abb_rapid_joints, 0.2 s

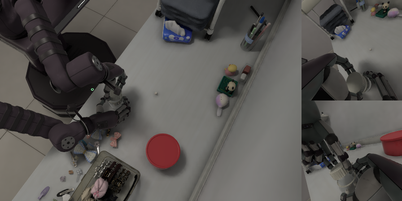R joints 55 55 27 103 -135 -45 99, 561 -195 41, -25 84 -49, 93 34 11, 55, tips 15 6 140, 21 76 141, 4 76 141, -13 72 136, -27 71 121. L joints -67 84 -49 55 18 85 126, 559 -190 103, 1 -21 -98, 1 -98 21, 52, tips 16 -8 140, 24 -74 141, 7 -75 141, -10 -36 58, -23 -36 52. Torso joints 476. Camera 847 -444 913, -17 33 -93, 86 51 2
T_ROB_R: MoveAbsJ [55.4,55.1,26.9,103.2,-135.5,-45.4,99.1], vmax, fine, tool0;
T_ROB_R: g_MoveTo 54.5;
T_ROB_R: Set_thumb [15.4,6.4,140.0];
T_ROB_R: Set_index [20.7,76.2,140.6];
T_ROB_R: Set_middle [3.9,75.7,141.0];
T_ROB_R: Set_ring [-12.7,71.6,135.8];
T_ROB_R: Set_little [-27.2,70.9,120.8];
T_ROB_L: MoveAbsJ [-67.5,84.0,-48.9,54.6,17.6,84.8,126.2], vmax, fine, tool0;
T_ROB_L: g_MoveTo 51.5;
T_ROB_L: Set_thumb [15.7,-7.8,139.7];
T_ROB_L: Set_index [23.8,-74.0,141.0];
T_ROB_L: Set_middle [6.6,-74.7,140.6];
T_ROB_L: Set_ring [-9.6,-36.5,57.5];
T_ROB_L: Set_little [-22.7,-36.1,52.0];
Set_torso [476.1];

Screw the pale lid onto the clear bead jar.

T_ROB_R: MoveAbsJ [55.3,55.2,26.9,103.3,-135.5,-45.3,99.1], vmax, fine, tool0;
T_ROB_R: g_MoveTo 39.5;
T_ROB_R: Set_thumb [14.0,22.6,138.0];
T_ROB_R: Set_index [20.2,65.3,138.7];
T_ROB_R: Set_middle [4.1,68.9,139.6];
T_ROB_R: Set_ring [-12.4,68.9,135.1];
T_ROB_R: Set_little [-27.2,70.8,120.8];
T_ROB_L: MoveAbsJ [-64.9,89.4,-48.3,43.6,13.2,94.2,129.4], vmax, fine, tool0;
T_ROB_L: g_MoveTo 36.9;
T_ROB_L: Set_thumb [16.3,-23.3,138.6];
T_ROB_L: Set_index [22.5,-64.3,139.2];
T_ROB_L: Set_middle [6.5,-65.9,138.3];
T_ROB_L: Set_ring [-9.2,-35.8,57.9];
T_ROB_L: Set_little [-22.9,-35.5,52.1];
